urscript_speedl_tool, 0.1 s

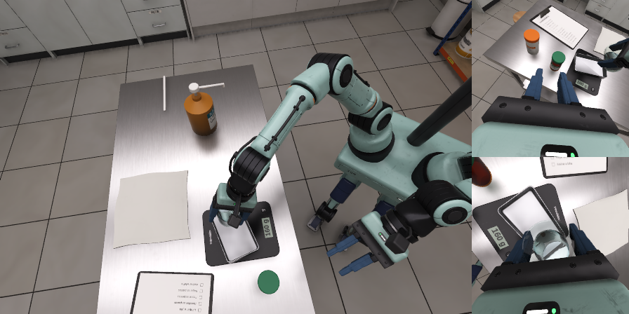R -68 698 193, -32 91 -25, -95 -32 4, 72. L 188 604 69, -70 62 -36, -46 0 89, 31. Camera 814, -5 88 48, 100 6 0

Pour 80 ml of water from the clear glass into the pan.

speedl(in_tool([-0.013, -0.009, 0.018, -0.11, -0.31, -0.18]), a=5) # right
rq_move(88) # right
speedl(in_tool([0.000, 0.000, 0.000, 0.00, 0.00, 0.00]), a=5) # left
rq_move(170) # left
